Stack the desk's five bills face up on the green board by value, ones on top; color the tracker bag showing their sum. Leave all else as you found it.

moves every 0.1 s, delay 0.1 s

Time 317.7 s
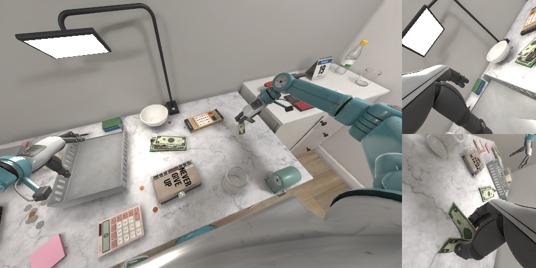C551 R557621371499594534409513462041t515518624i521574625m504574625e611560306 L399599306485594529499529404096t515513623i521394624m504394625e375557203 E480552

hold
hold
hold
hold
hold
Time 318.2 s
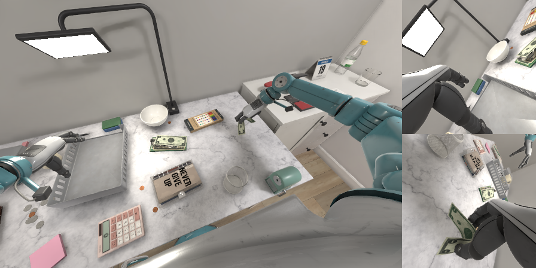C551 R557621371499594534409513462041t515518624i521574625m504574625e611560306 L399599306485594529499529404096t515513623i521394624m504394625e375557203 E480552

hold
R492501496502501504500
R484503492503502509500
R478504488504503513500
R474504485506504515500
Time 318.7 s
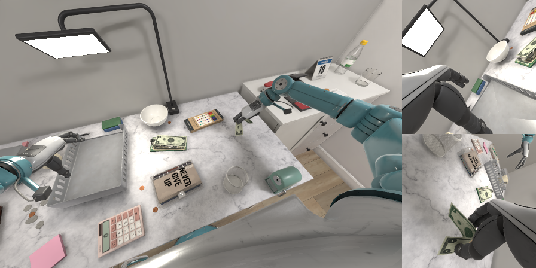C551 R552622369492593537407506464041t515518624i521574625m504573625e613561303 L399599306485594529499529404096t515513623i521394624m504394625e375557203 E480552

R472504484506504516500
R472505484506504517500
R472506486506504516500e505509488
R474508487505504515500e502512490
R481511490504503511500
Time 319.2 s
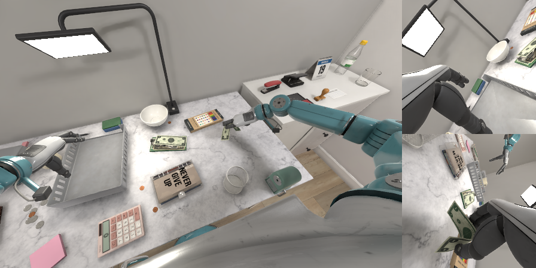C551 R538624362472584547406485470041t515518624i521574625m504573625e616565297 L399599306485595529499529404096t515513623i521394624m504394625e375557203 E480552

R489513493502501507500
R494514497501500504500
R497515498
R499515499
R500513500
